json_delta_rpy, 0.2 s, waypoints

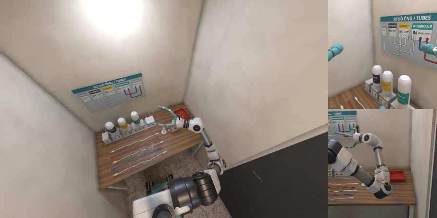R 492 -91 519, 51 85 -10, 70 -49 -52, 159, tips 0 -86 200, 74 43 200, -74 43 200. Base. Camera 46 -28 1211, 59 -16 -79, -26 -97 0

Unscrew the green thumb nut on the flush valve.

{"arm": {"position": {"x": 12.9, "y": -19.9, "z": -13.9}, "rotation": {"roll": 4.9, "pitch": 21.7, "yaw": -2.7}, "grip": 0.81, "thumb": {"thumb_x": 0.0, "thumb_y": 10.7, "thumb_z": 0.0}, "index": {"index_x": -9.4, "index_y": -4.9, "index_z": 0.0}, "middle": {"middle_x": 9.9, "middle_y": -4.9, "middle_z": 0.0}}}
